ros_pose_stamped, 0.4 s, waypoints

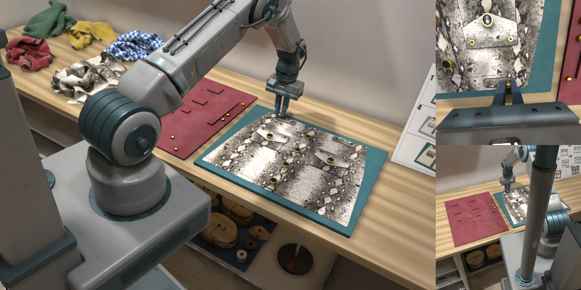R 689 65 40, 0 0 -100, -20 98 0, 12. Base. Camera -211 -485 712, 58 53 -62, 70 -72 4
pose: {position: {x: 0.6887, y: 0.0652, z: 0.0401}, orientation: {x: 0.099, y: -0.995, z: 0.002, w: 0.002}}
gripper: {position: 0.0117}
base: {forward: 0.0000, left: 0.0000, turn_left: 0.000}

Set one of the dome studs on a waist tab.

pose: {position: {x: 0.6888, y: 0.0651, z: 0.0331}, orientation: {x: 0.099, y: -0.995, z: 0.002, w: 0.001}}
gripper: {position: 0.0000}
base: {forward: -0.0001, left: 0.0000, turn_left: 0.000}
